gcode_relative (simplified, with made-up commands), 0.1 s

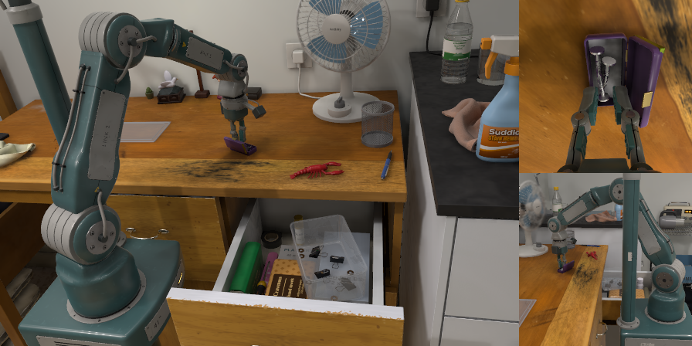R 213 467 960, -2 -4 -100, -49 -87 4, 14. Camera 559 -594 1514, -23 82 -51, 97 21 -11

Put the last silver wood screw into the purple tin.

G91 G1 X0.4 Y0.0 Z3.1
